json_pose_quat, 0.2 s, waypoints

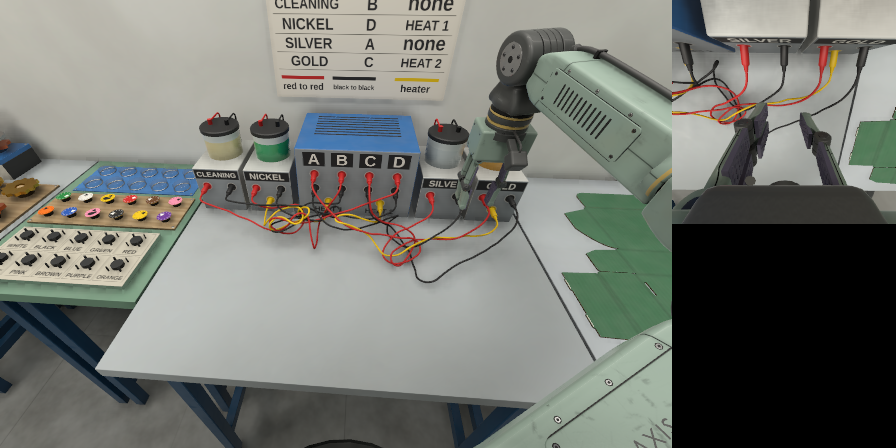R 741 -236 944, 6 0 -100, 0 -100 0, 41. Base. Camera 240 5 1300, 75 5 -66, 6 -100 0
{"arm": {"position": [0.741, -0.236, 0.944], "rotation": [0.001, 0.999, -0.001, 0.032], "gripper": 0.041}, "base": [0.000, 0.000, 0.000]}

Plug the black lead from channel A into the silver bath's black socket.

{"arm": {"position": [0.676, -0.235, 0.963], "rotation": [-0.001, 0.999, -0.004, 0.042], "gripper": 0.059}}
